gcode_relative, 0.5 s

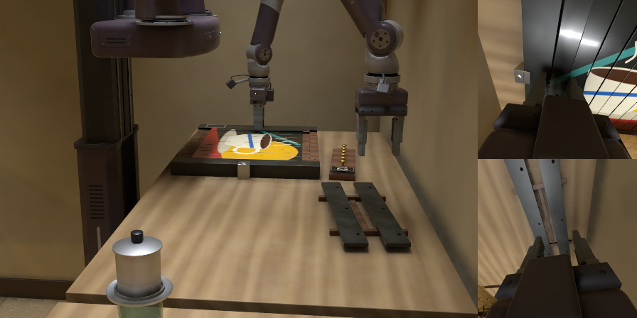R 532 -343 146, 1 0 -100, 100 9 1, 59. L 240 303 51, 0 0 -100, 0 -100 0, 44. Base. Camera 377 -1567 456, -10 96 -26, 99 11 0

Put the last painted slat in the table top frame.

T1 G91 G1 X0.2 Y-0.2 Z-0.2
T2 G91 G1 X68.8 Y-2.0 Z0.6
